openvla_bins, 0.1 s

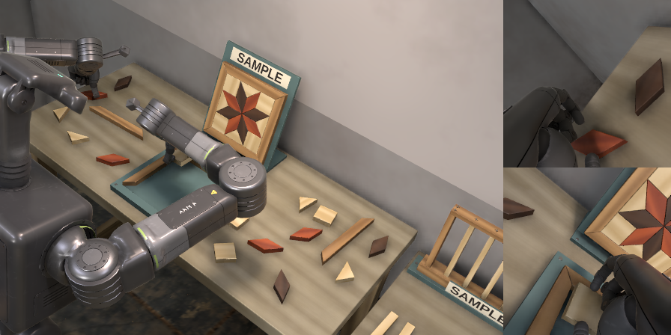R -188 -29 1543, -12 73 67, 63 -47 62, 26, tips 17 19 107, 16 76 108, 6 45 63, -10 43 56, -22 42 51. L -479 -232 1750, -7 72 69, 46 63 -62, 24, tips 17 -19 106, 17 -74 107, 6 -44 74, -10 -40 66, -21 -39 59. Base. Camera 1074, 10 -74 -67

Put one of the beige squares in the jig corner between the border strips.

128 131 130 131 127 130 30 128 128 128 128 128 128 128 128 128 128 128 128 128 128 128 127 132 131 128 128 128 65 128 128 128 128 128 128 128 128 128 128 128 128 128 128 128 128 128 128
